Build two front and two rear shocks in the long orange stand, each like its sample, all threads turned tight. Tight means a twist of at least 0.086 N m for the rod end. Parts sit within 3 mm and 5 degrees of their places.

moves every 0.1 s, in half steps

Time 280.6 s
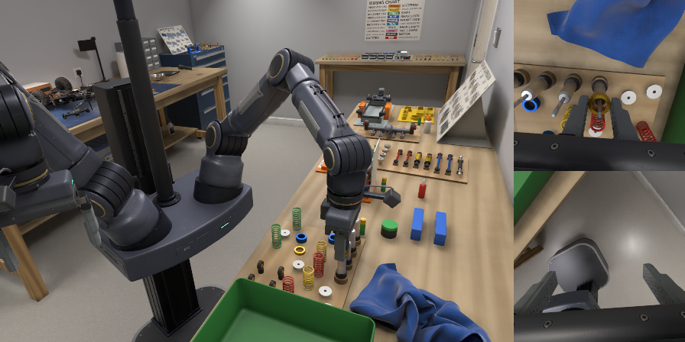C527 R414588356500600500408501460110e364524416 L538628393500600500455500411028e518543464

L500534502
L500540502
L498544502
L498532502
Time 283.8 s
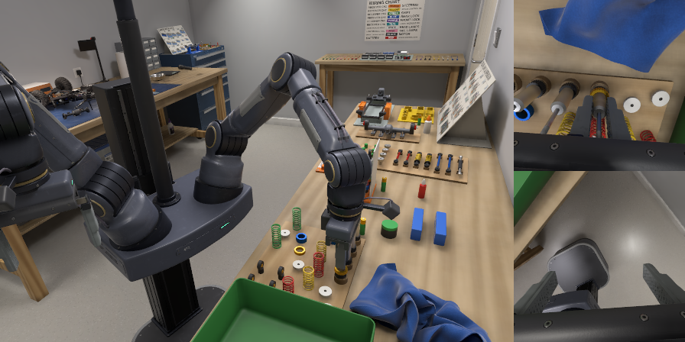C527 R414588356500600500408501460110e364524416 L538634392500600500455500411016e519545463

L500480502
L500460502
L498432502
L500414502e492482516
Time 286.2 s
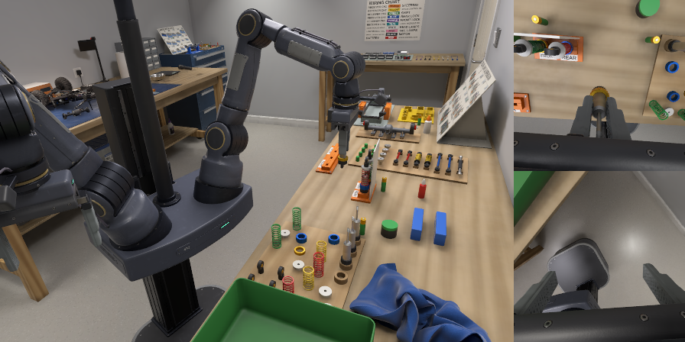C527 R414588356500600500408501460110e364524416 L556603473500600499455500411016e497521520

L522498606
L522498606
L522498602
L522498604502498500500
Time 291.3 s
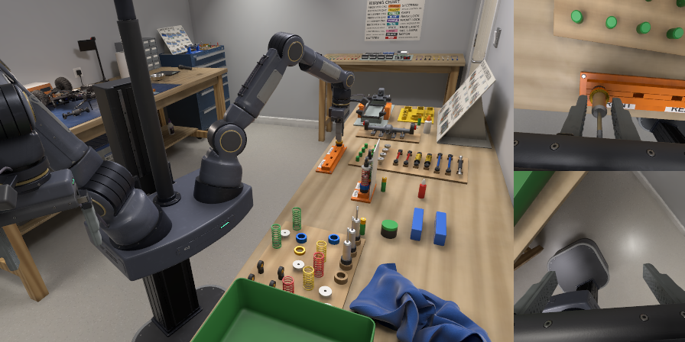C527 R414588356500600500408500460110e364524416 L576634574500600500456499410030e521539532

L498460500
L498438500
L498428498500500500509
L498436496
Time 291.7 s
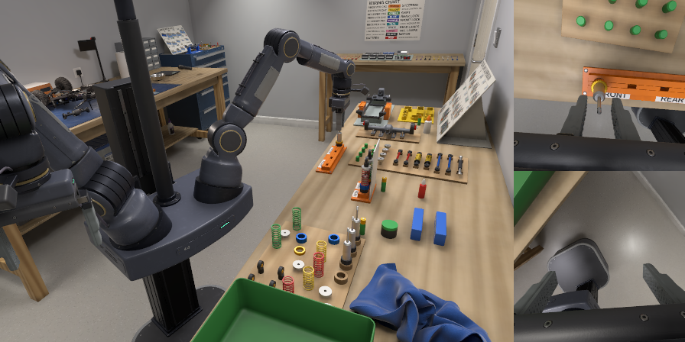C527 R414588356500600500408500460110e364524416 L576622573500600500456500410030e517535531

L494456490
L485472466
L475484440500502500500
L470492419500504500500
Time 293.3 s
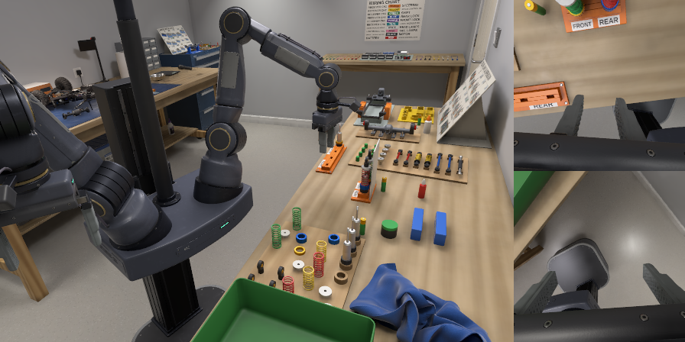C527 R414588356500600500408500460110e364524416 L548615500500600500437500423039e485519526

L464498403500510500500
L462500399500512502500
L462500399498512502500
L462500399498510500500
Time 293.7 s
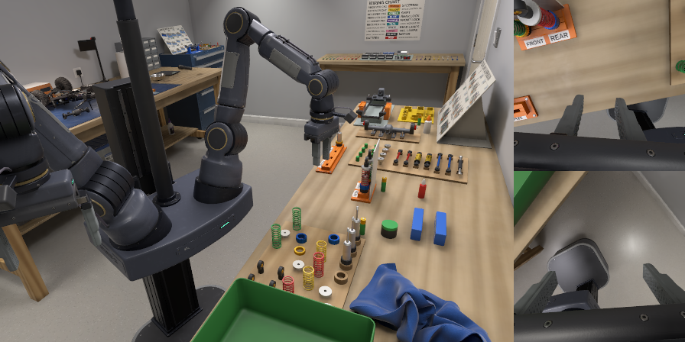C527 R414588356500600500408500460110e364524416 L540615478500600500430500428039e489520525

L462500403500510500500
L462498403500512500500
L464498399498512500500
L464500401498510500500
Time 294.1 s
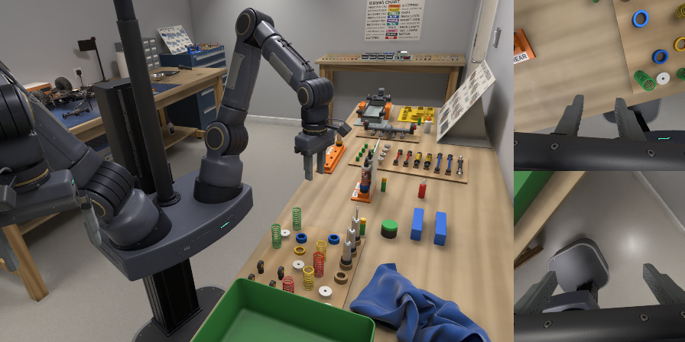C527 R414588356500600500408500460110e364524416 L532615456501600501425501434039e499521518

L462500401498510502500
L462504403498510500500
L464510405498510500500
L464524405500510500500
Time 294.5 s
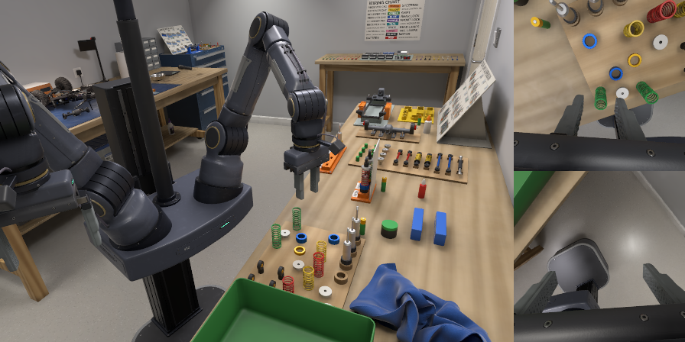C527 R414588356500600500408500460110e364524416 L524616434500600500420500440039e508524503

L466538413500510500500
L471554431498508500500
L483562456498504500500e527530443
L492552480498502500500
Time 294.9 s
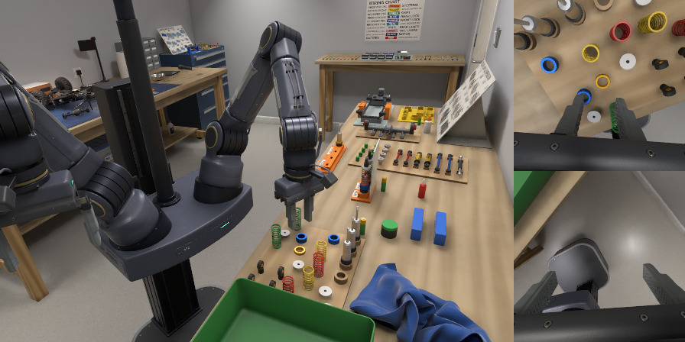C527 R414588356500600500408501460110e364524416 L518627418500600501417501445039e515531486

L498534496
L498516502
hold
hold
hold
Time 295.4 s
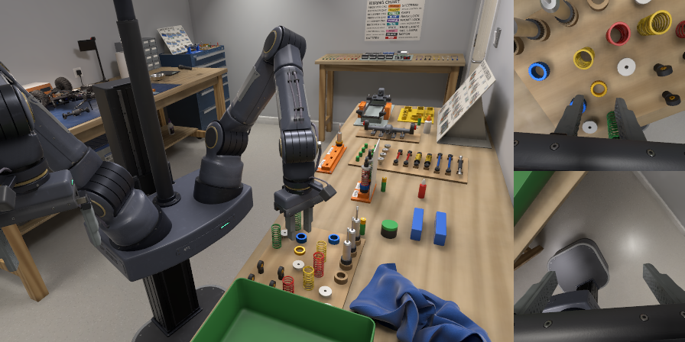C527 R414588356500600500408501460110e364525416 L518632417500600500416500445039e516532484

hold
hold
L502500504
hold
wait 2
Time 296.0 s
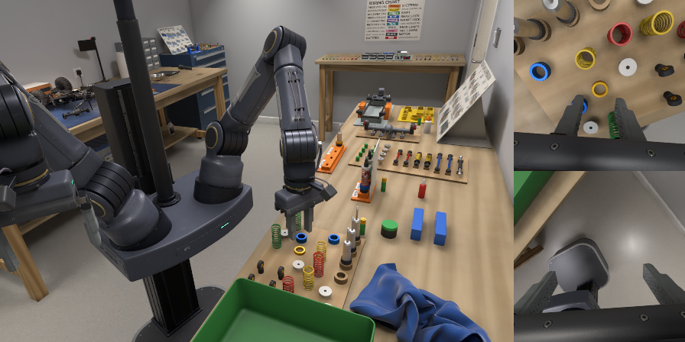C527 R414588356500600500408501460110e364525416 L518632418500600500416500445039e516532484

L498512502
L498526502
L498542502
L498550502
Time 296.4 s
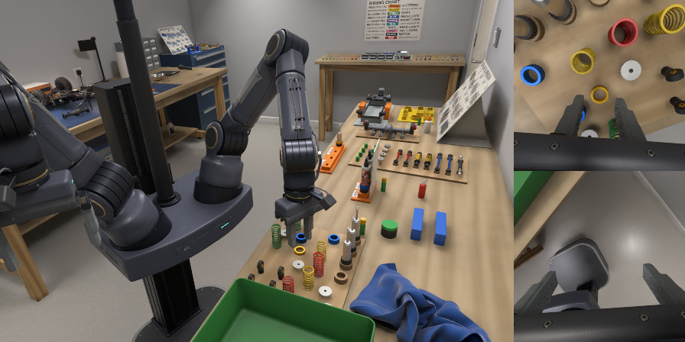C527 R414588356500600500408501460110e364525416 L518640418500600500416500445039e518534482

L498542502
L500528502
L500518502
L500508502
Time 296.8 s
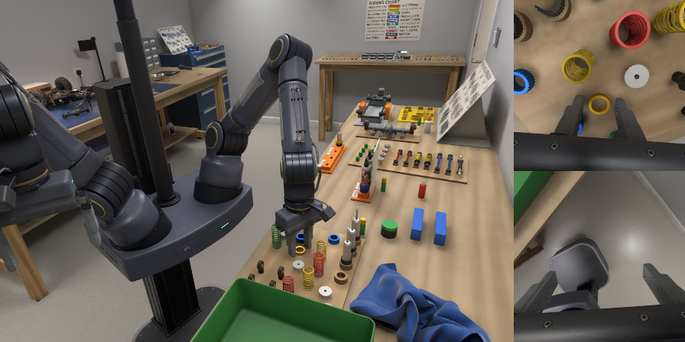C527 R414588356500600500408501460110e364525416 L518646417500600500416500445039e519537478

L500502502
hold
L500500502500500500494
hold
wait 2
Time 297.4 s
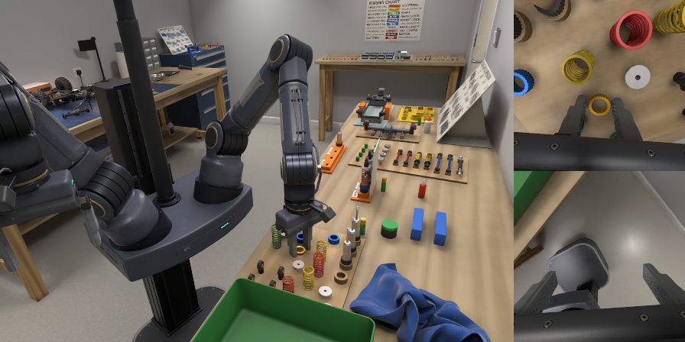C527 R414588356500600500408501460110e364525416 L518646418500600500416500445033e519537478

L498498502500500500494
hold
L500498502500500500494
hold
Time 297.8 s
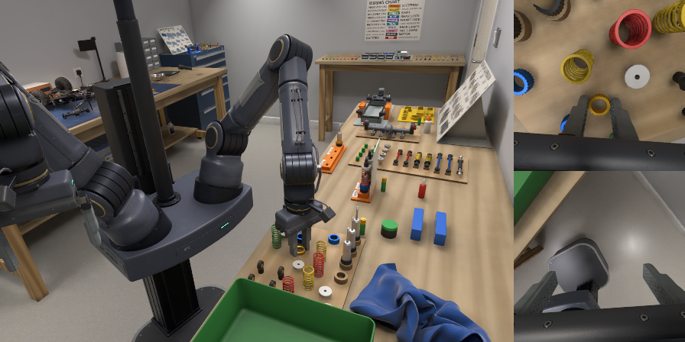C527 R414588356500600500408501460110e364525416 L518646418500600500416500445028e519537478

L500498502500500500494
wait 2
L498484502
L500464502
L500440502498494500500
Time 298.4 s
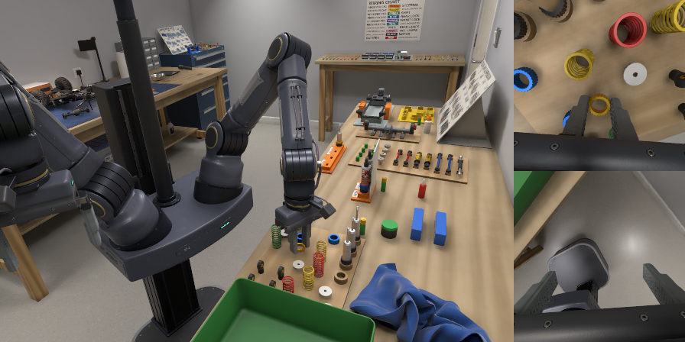C527 R414588356500600500408501460110e364525416 L518642418500600500416500445027e518535479

L502422500500486500500
L508408496500476500500
L516408492500470500500
L528420485500468500500
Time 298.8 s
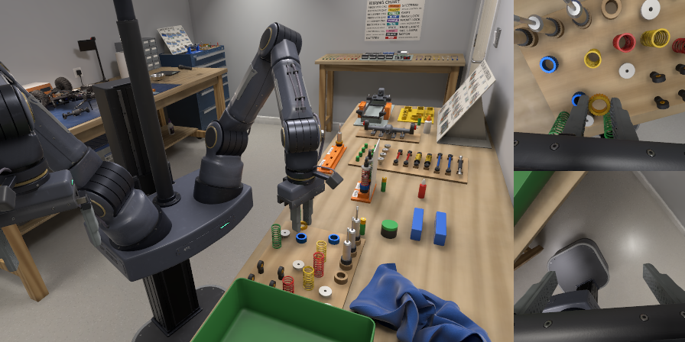C527 R414588356500600500408501460110e364525416 L520624416500600500426500432027e513530486

L544434477500468500500
L559462469500470500500
L569480461500470500500e525526464
L571494461500474500500
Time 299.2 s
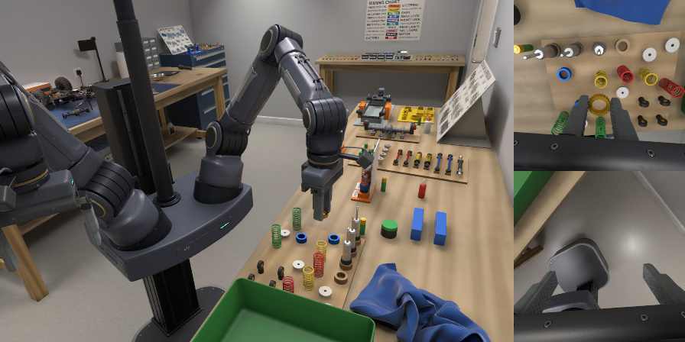C527 R414588356500600500408501460110e364524416 L532614409500600500445500417027e515532482

L565500465500476500500
L546500475500486498500
L528498487498494498500
L512498494
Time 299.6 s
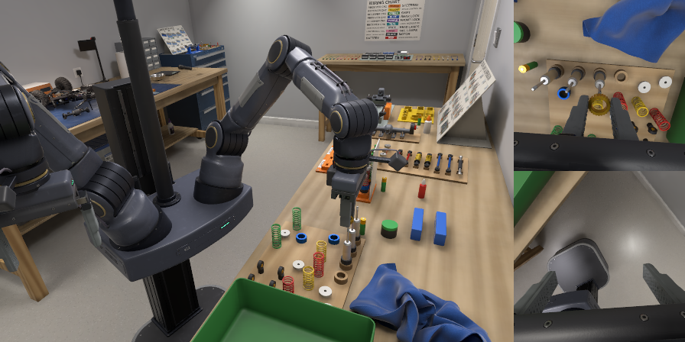C527 R414588356500600500408501460110e364525416 L543614403500600500455500411027e519537476

hold
hold
hold
hold
L498514502
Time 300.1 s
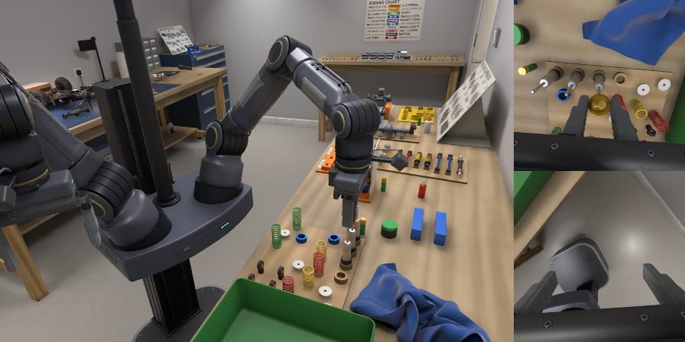C527 R414588356500600500408501460110e364525416 L543614403500600500455500411027e519537475

L498532502
L500546504
L500552504
L500546502
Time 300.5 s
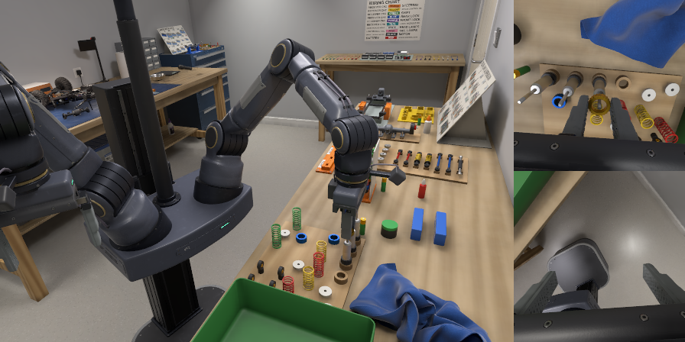C527 R414588356500600500408501460110e364524416 L543623403500600500455500411027e520539474

L500534502
L498534502
L498536502
L500540502
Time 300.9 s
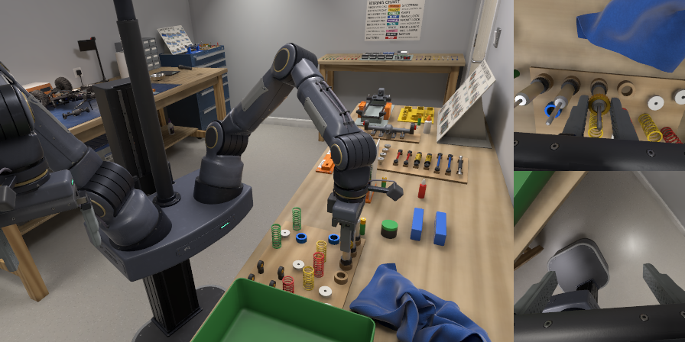C527 R414588356500600500408501460110e364525416 L543631403500600500455500411027e522542472

L500542502
L500532502500500500500
L498518502
hold
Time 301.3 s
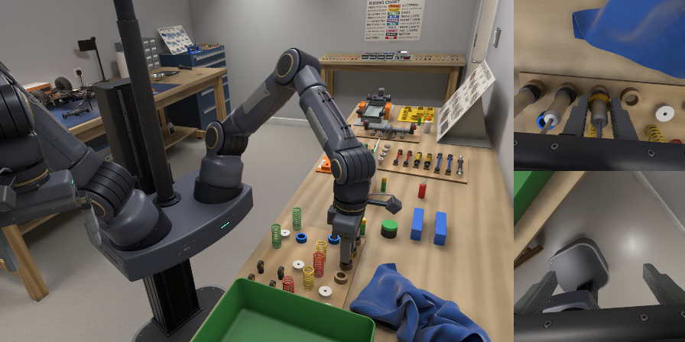C527 R414588356500600500408501460110e364525416 L543639403500600500455500411027e523544470

hold
L500498502
hold
L500498502500500500510
L500498502500500500507
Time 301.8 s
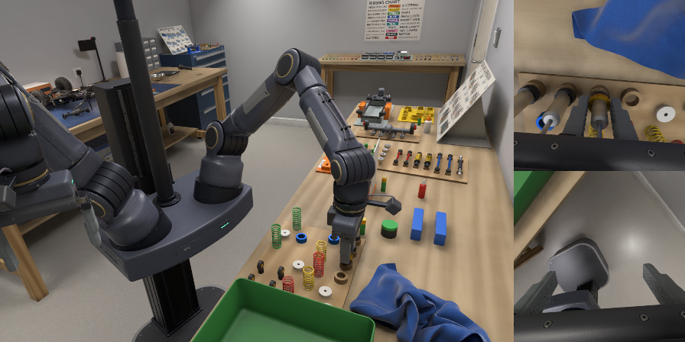C527 R414588356500600500408501460110e364525416 L543639403500600500455500411027e523544470

hold
hold
hold
hold
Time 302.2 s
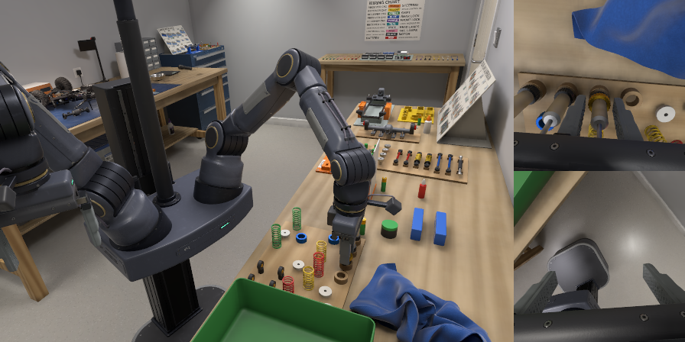C527 R414588356500600500408501460110e364525416 L543639403500600500455500411034e523544470

hold
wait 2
L498486502
L498472502
L498472502
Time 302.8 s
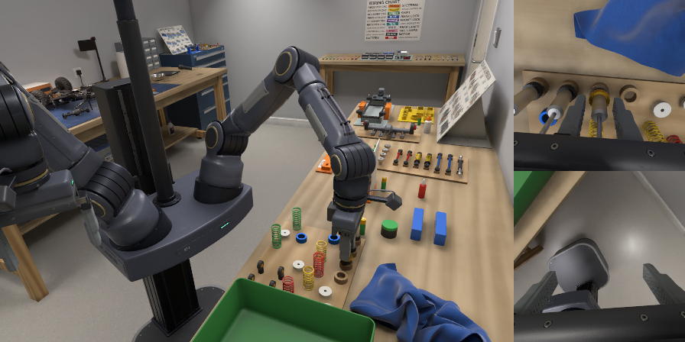C527 R414588356500600500408501460110e364525416 L543635403500600500455500411034e523543470

L500482502
hold
hold
L500498502500500500465
hold
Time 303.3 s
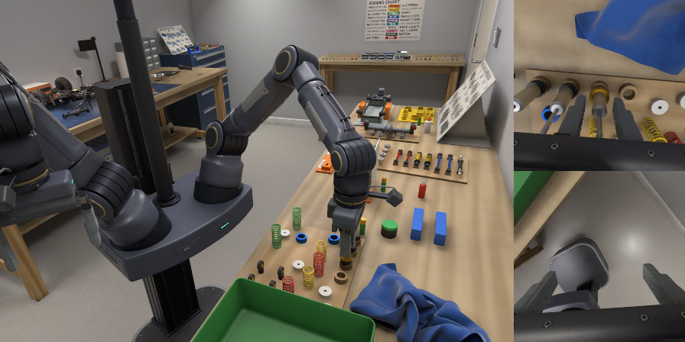C527 R414588356500600500408501460110e364525416 L543634403500600500455500411034e522542471

hold
hold
hold
hold
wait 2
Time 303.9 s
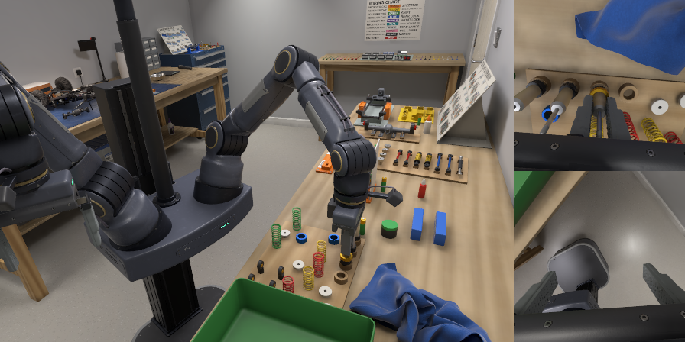C527 R414588356500600500408501460110e364525416 L543634403500600500455500411016e522542471

L500482502
L500460502
L498432502
L498414502
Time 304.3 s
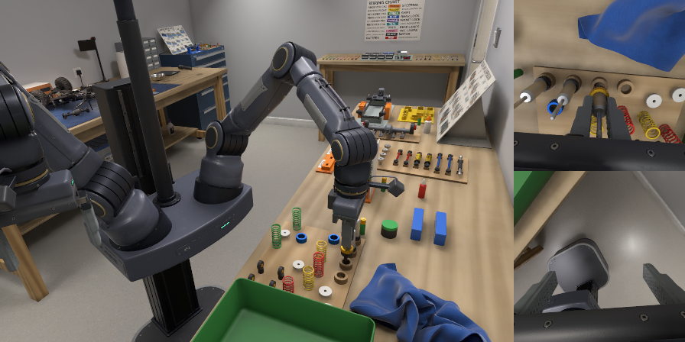C527 R414588356500600500408501460110e364525416 L543626403500600500455500411016e520540473

L500406502e490482518
L500412502
L500430506
L500450510
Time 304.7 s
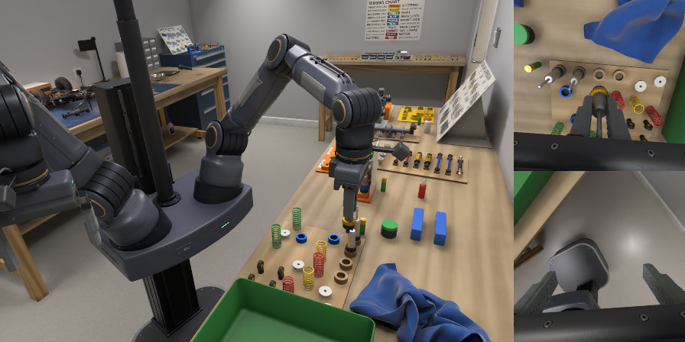C527 R414588356500600500408501460110e364524416 L543607403500600500455500411016e518536476

L503468532
L509482558
L514490584
L516496600
